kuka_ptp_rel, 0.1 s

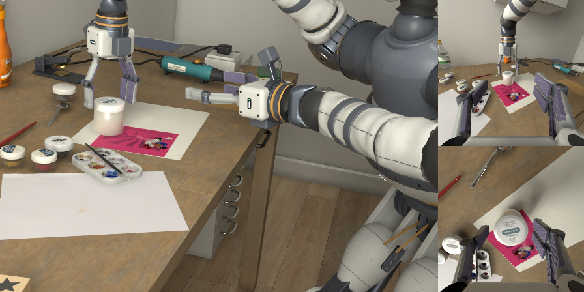R joints 158 0 -37 78 30 -64 -145, 482 -392 72, 0 0 -100, -97 -24 0, 82. L joints 117 29 82 127 -1 27 92, 384 -149 163, 32 -94 -12, -95 -32 3, 88. Torso joints 349. Camera 919 773 478, -48 -79 -37, -87 49 10

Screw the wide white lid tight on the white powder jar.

R: PTP_REL {A1 0.32, A2 0.11, A3 0.37, A4 0.31, A5 -0.56, A6 0.34, A7 -1.10}
L: PTP_REL {A1 -2.77, A2 -3.34, A3 0.07, A4 -2.77, A5 -2.28, A6 1.92, A7 -0.28}
L: GRIP(84.5)
